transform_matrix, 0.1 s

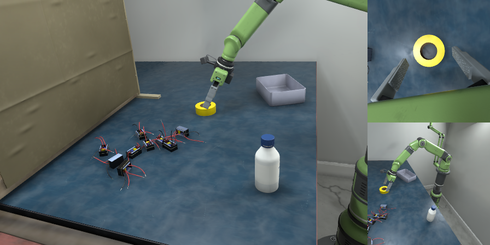R 604 -3 55, 43 4 -90, 9 -100 0, 104. Camera 263 1024 491, 37 -82 -44, -93 -36 -10
matrix: 0.898 0.088 0.431 0.604 0.079 -0.996 0.040 -0.003 0.433 -0.002 -0.901 0.055; gripper: 0.104

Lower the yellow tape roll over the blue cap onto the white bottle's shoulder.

matrix: 0.897 0.088 0.432 0.608 0.079 -0.996 0.040 -0.002 0.434 -0.002 -0.901 0.049
